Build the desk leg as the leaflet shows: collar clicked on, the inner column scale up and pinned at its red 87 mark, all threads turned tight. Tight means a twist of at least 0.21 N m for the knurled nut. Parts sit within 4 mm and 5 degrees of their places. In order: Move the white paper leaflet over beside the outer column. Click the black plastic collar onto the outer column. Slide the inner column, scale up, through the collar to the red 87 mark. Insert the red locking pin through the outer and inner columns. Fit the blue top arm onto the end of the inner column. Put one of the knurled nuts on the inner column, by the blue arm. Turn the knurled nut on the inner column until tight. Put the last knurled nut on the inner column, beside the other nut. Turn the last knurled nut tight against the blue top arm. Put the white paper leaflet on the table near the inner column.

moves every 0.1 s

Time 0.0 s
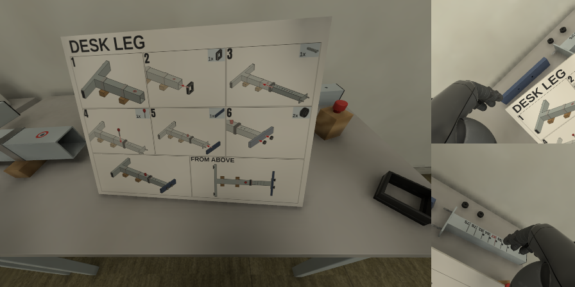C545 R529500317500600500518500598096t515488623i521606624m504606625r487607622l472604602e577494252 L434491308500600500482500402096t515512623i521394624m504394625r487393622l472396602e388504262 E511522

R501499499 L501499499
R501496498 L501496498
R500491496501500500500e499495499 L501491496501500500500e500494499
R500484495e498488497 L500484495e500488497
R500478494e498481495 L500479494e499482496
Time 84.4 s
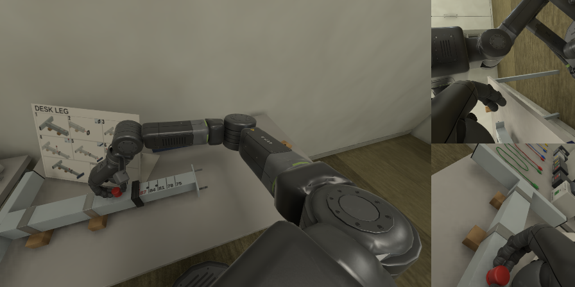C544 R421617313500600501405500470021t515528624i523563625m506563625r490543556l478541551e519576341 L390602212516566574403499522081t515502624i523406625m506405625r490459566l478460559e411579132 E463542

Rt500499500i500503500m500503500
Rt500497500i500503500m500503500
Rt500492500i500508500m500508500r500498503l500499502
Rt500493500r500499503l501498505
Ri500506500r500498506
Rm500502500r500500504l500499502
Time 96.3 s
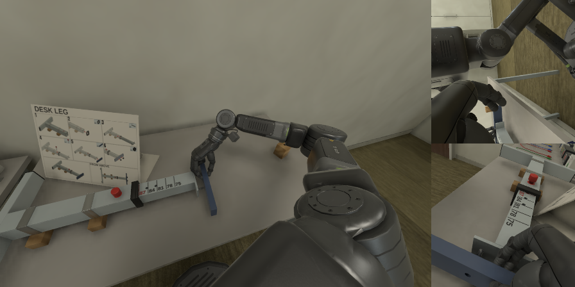C544 R491625335507593464405496470015t516531624i523562625m506560625r490543556l478542550e580579333 L389602211516566574403499522081t515502624i523406625m506405625r490459566l478460559e410579132 E463542

hold
R498499500499500502500
R499499500498500505500
R498499499497500507500
R498499499497500508500
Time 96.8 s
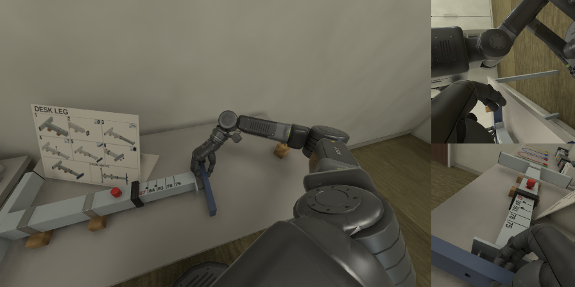C544 R491625335502592462405490470015t516531624i523561625m506560625r490543556l478542550e582579332 L389602211516566574403499522081t515502624i523406625m506405625r490459566l478460559e410579132 E463542

R498498500498500507500
R498498500499500505500
R498498500499500503500t500522492m500492496
hold
hold
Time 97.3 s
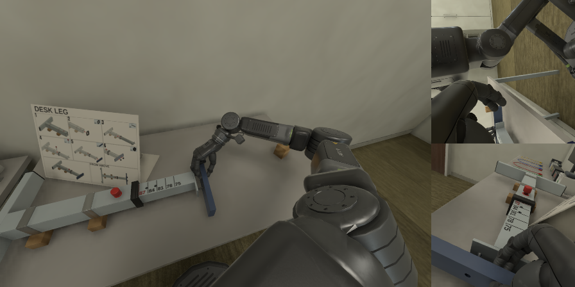C545 R491625335495592460406482471015t515531624i523561625m506560625r490543556l478542550e583580331 L389602211516566574403499522081t515502624i523406625m506405625r490459566l478460559e410579132 E463542

R499498500
hold
hold
R499498500
R499499500t500519494i500494498m500493497
R499499500499500502500t500508498i500497499m500497499
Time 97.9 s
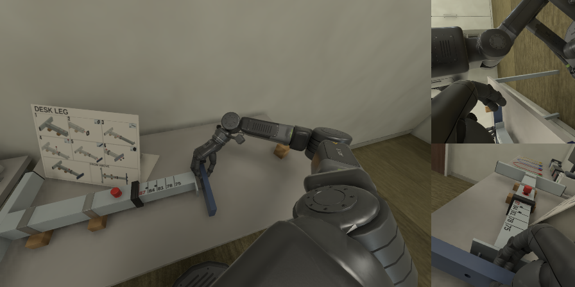C544 R491625335495592460406482471015t515531624i523561625m506560625r490543556l478542550e583580331 L389602211516566574403499522081t515502624i523406625m506405625r490459566l478460559e410579132 E463542

R499498499498500506500t500499500i500501500m500501500
R499497500497500510500t500499500
R499497500496499513500t500499500i500502500m500502500
R500497501495500514500t500499500i500502500m500502500
R500497501495500514500t501497499i500505500m500505500
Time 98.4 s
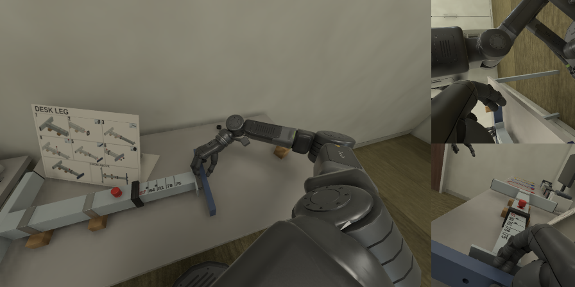C544 R490624335480587455411465472021t515527625i523564625m506563626r490543556l478542550e586581329 L389602211516566574403499522081t515502624i523406625m506405625r490459566l478460559e410579132 E463542

R498498501496500511500t501491499i500510500m500511500r500499502l500499501
R495499499497500508500t500490499i500509500m500510500r500498506l501498505
R492500498t500494500m500507500r500499504l501497505
R490500497t500499500m500505500r500497504l501499506
R489500498500499500500m500502500r500498504
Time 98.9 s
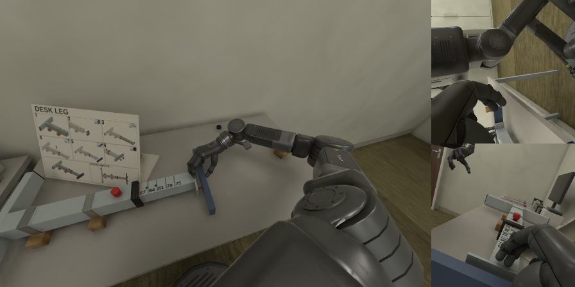C544 R487623334470582452415453474042t515517624i523574625m506574625r490541561l479539556e585584327 L389602211516566574403499522081t515502624i523406625m506405625r490459566l478460559e410579132 E463542

R489500497l500500503
R490500498t499504500
R491500498r500501501l500500501
R494500499r500501501l500500501
R497500500t499504500r500501501
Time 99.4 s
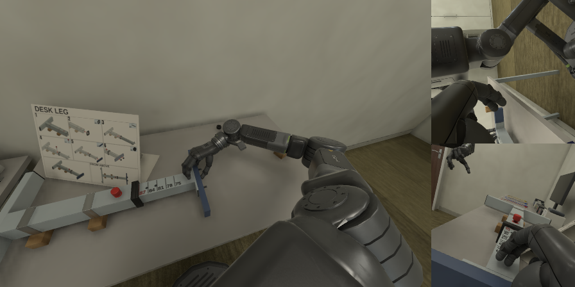C544 R483623333470582452416453473042t515517624i523574625m506575625r490540565l479539559e582587328 L389602211516566574403499522081t515502624i523406625m506405625r490459566l478460559e410579132 E463542

hold
Rt499505500r500500501
R498500500
Rt499506500
hold
R499497501t499507499
R501489501
R503480502t499507499
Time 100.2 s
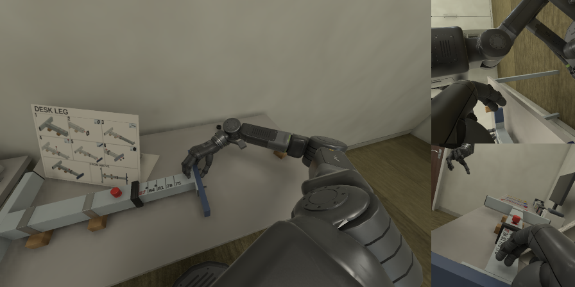C544 R483621333470582452416454473041t515519625i523574625m506575625r490540566l478539560e583586328 L389602211516566574403499522081t515502624i523406625m506405625r490459566l478460559e410579132 E463542

R505472502t499507499
R505471502e508484502
R503476501t501498500
R500484501t501495500
R499492501
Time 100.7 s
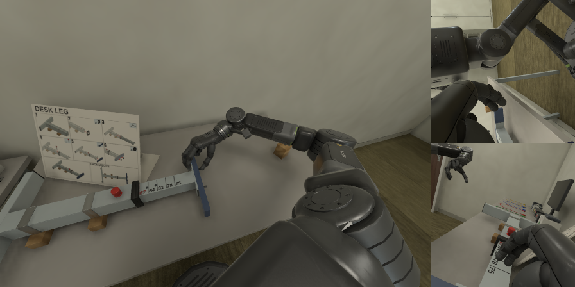C544 R485610333470582452416453473038t515522624i523574625m506575625r490540566l478539560e585580329 L389602211516566574403499522081t515502624i523406625m506405625r490459566l478460559e410579132 E463542

R499496501
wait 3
Ri500501500
Rt500494502i499508502m499493497
Rt500484502i496519502m498478483
Rt500475500i495526499m499470462
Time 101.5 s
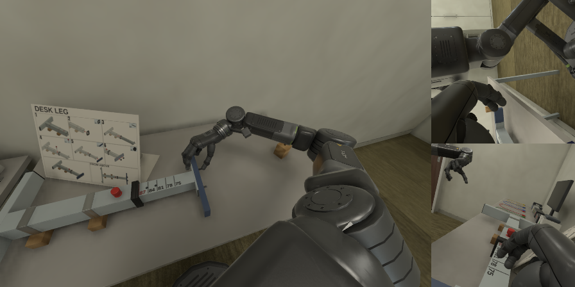C544 R485609333470582452416453473044t515516625i523579627m506570623r490540566l478539560e585580330 L389602211516566574403499522081t515502624i523406625m506405625r490459566l478460559e410579132 E463542

Rt501476497i494522496m501480461
Rt500484497i495513497m501493470
R500500501t500492498m501498488
Rm500499494
Rm500499497
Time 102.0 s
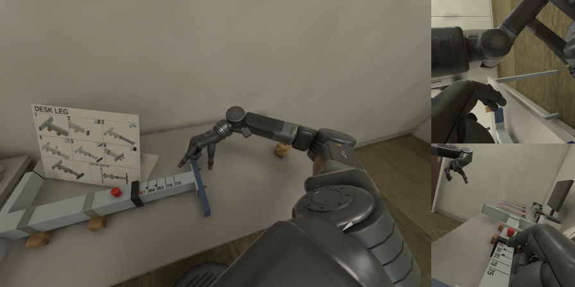C544 R485609333470582452416453473072t515488623i515605624m506543577r490540566l478539560e585580330 L389602211516566574403499522081t515502624i523406625m506405625r490459566l478460559e410579132 E463542

R501500504500502500500t500504501i500496501m500500497
R503501512500505499500t500510501i500491501
R507501521500510497500t500511501i500488501
R510500530499514495500t500513500i500491499
R513497535499518494500t500512500i500490499
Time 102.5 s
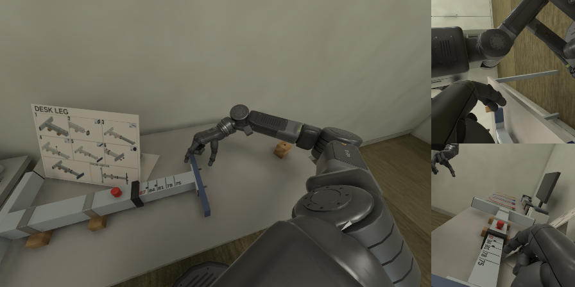C544 R487609340467583455412456484052t515500624i515591626m506543574r490540566l478539560e588578329 L389602211516566574403499522081t515502624i523406625m506405625r490459566l478460559e410579132 E463542

R515494536499519494500t500506500i499500500
R516492533500520494500t500509500i500491500m500500499r500500499l500500499
R517491532500520494500t500504500i500495500m500501500r499500500l501500500
R517491530500520494500t500504500i500496500m500500501
R516491529499519494500t500506500i500495500m500500501
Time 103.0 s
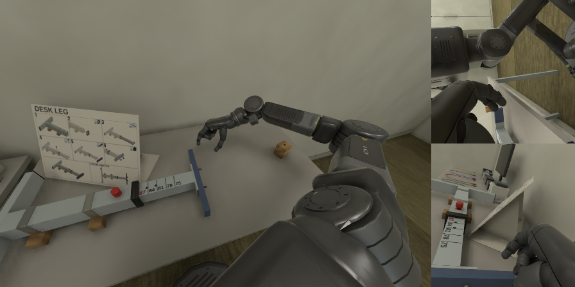C544 R495606357463586466407466515038t515511624i515582625m506544574r490540566l479539559e595568325 L389602211516566574403499522081t515502624i523406625m506405625r490459566l478460559e410579132 E463542

R516493528499519494500t500499500i500499500
R516494529499520493500t500499500
R516495528499520493500t500498500
R515496528500520494500
R515499527500520494500
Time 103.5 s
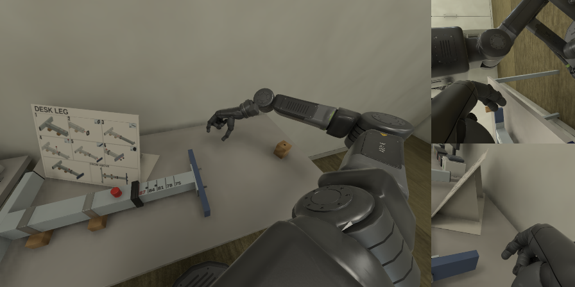C544 R502603370463590476413475543036t515511624i515581625m506544575r490540566l479539560e600561322 L389602211516566574403499522081t515502624i523406625m506405625r490459566l478460559e410579132 E463542

R514500527499520494500
R513501527499519494500
R511502527499519494500
R510503527499520494500
R508503527499520493500
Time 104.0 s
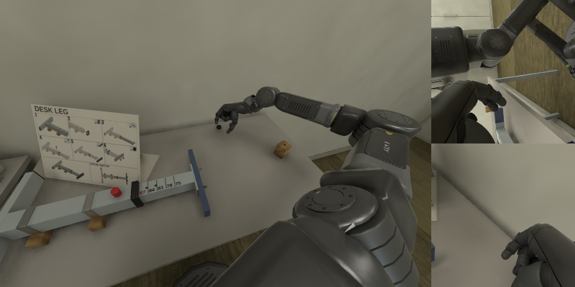C544 R510604385466593488433485573036t515512624i515581625m506544575r490540566l479539560e600559322 L389602211516566574403499522081t515502624i523406625m506405625r490459566l478460559e410579132 E463542

R507504527499520493500
R505506527498520493500
R504507528498520494500
R502507529499520494500e483513513
R500508529499520494500e480512515
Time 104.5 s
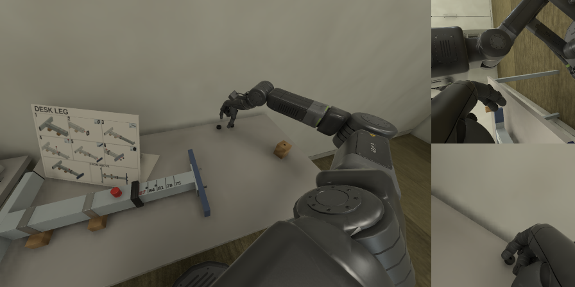C544 R513607397473596494457493590036t515512624i515581625m506544575r490540566l479539560e595565326 L389602211516566574403499522081t515502624i523406625m506405625r490459566l478460559e410579132 E463542

R498509529499520493500
R496511529498520493500
R495512530499520493500
R493514530499519493500
R492515530499519493500
